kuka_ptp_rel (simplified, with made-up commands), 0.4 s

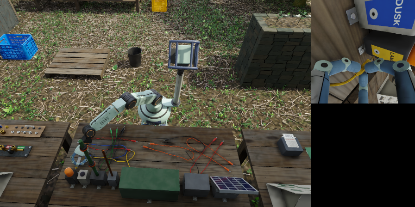R joints 43 38 56 35 33 -10, 648 -500 43, 65 -33 -68, 37 -65 67, 10, tips 0 -14 132, 11 6 131, -11 7 132. Torso joints 26. Base. Camera 1260 58 1359, -67 -2 -74, -3 100 0

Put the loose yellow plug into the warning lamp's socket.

PTP_REL {A1 -0.17, A2 0.46, A3 -0.59, A4 -0.20, A5 -0.08, A6 -0.19}
GRIP(0.0)
SET_index({index_x 1.1, index_y 0.5, index_z 1.2})
